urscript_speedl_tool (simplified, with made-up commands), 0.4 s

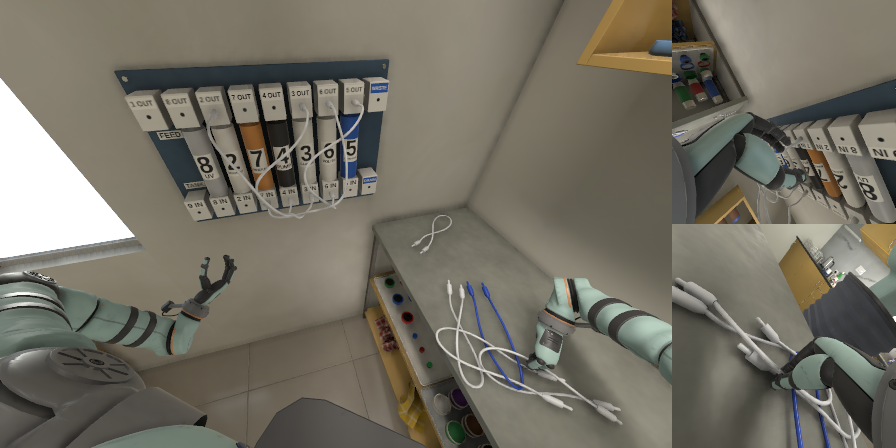R 484 639 189, 0 100 0, -62 0 -78, 0, tips 12 36 105, 14 43 105, 5 37 59. L -335 485 399, 6 -78 63, -64 -51 -57, 37, tips 13 -15 105, 18 -64 105, 3 -64 106. Base. Head 20 40. Camera 1503, -1 66 75, 100 1 0

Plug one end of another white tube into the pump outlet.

right: speedl(in_tool([-0.002, 0.000, -0.034, 0.01, 0.02, -0.02]), a=5)
right: rq_move(255)
right: set_thumb([0.000, 0.000, 0.000])
right: set_index([0.000, 0.000, 0.000])
right: set_middle([0.000, 0.000, -0.008])
left: speedl(in_tool([0.000, 0.000, 0.000, 0.00, 0.00, 0.00]), a=5)
left: rq_move(138)
left: set_thumb([0.000, 0.000, 0.000])
left: set_index([0.000, 0.000, 0.000])
left: set_middle([0.000, 0.000, 0.000])
set_base([0.000, 0.000, 0.000])
set_head([0.00, 0.00])
